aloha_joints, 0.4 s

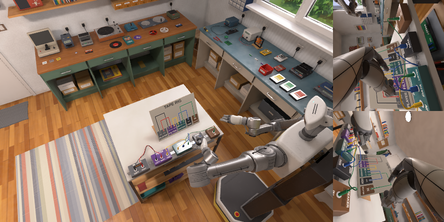R joints 24 20 -64 127 -25 -58 20, 501 81 195, 74 17 -66, 31 78 55, 14, tips 16 29 122, 17 73 124, 7 47 80, -11 44 71. L joints 61 91 -122 127 -57 -52 76, 488 372 134, 74 38 -55, -50 86 -8, 14, tips 16 -29 122, 18 -73 124, 6 -46 80, -11 -43 72. Torso joints 802. Base. Camera 20 886 1408, 53 -31 -79, -52 -85 -2
[1.063, 1.589, -2.125, 2.225, -1.002, -0.901, 1.324, 0.14, 0.016, -0.029, 0.122, 0.018, -0.073, 0.124, 0.006, -0.046, 0.080, -0.011, -0.043, 0.072, 0.411, 0.351, -1.123, 2.223, -0.439, -1.005, 0.341, 0.14, 0.016, 0.029, 0.122, 0.017, 0.073, 0.124, 0.007, 0.047, 0.080, -0.011, 0.044, 0.071, 0.802, 0.000, 0.000, 0.000]

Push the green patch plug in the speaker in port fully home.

[1.099, 1.768, -2.011, 2.237, -1.185, -0.651, 1.911, 0.14, 0.016, -0.029, 0.122, 0.017, -0.072, 0.124, 0.006, -0.047, 0.080, -0.011, -0.043, 0.072, 0.577, 0.303, -1.345, 2.165, -0.402, -1.249, 0.086, 0.14, 0.016, 0.030, 0.122, 0.018, 0.073, 0.124, 0.007, 0.047, 0.080, -0.011, 0.043, 0.071, 0.801, 0.000, 0.000, 0.000]
